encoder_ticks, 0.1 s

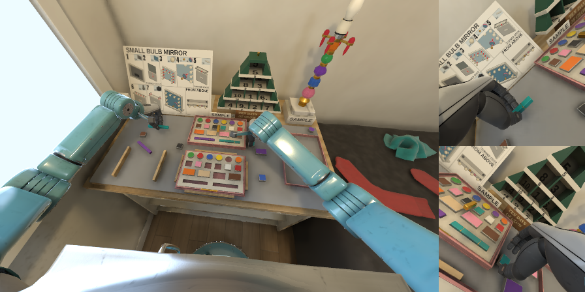R joints 45 15 -48 93 6 -84 54, 563 -99 819, 2 0 -100, 99 -13 2, 35, tips 15 21 125, 21 71 125, 4 72 125. L joints 43 38 -31 87 37 -65 19, 602 304 836, 1 -1 -100, -100 8 -1, 7, tips 16 -35 124, 21 -57 125, 4 -57 125. Torso joints 285. Base. Head 4 54. Camera 150 5 1330, 59 4 -81, 7 -100 0
2556,2217,1502,3104,2116,1090,2666,35,15,21,125,21,71,125,4,72,125,2540,2483,1693,3034,2471,1309,2265,7,16,-35,124,21,-57,125,4,-57,125,285,0,0,2048,2095,2662

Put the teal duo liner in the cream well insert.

2557,2216,1505,3094,2107,1089,2674,35,16,21,125,21,71,125,4,71,125,2488,2473,1673,3184,2412,1229,2384,0,17,-46,120,20,-48,122,4,-52,123,285,0,0,2048,2096,2661
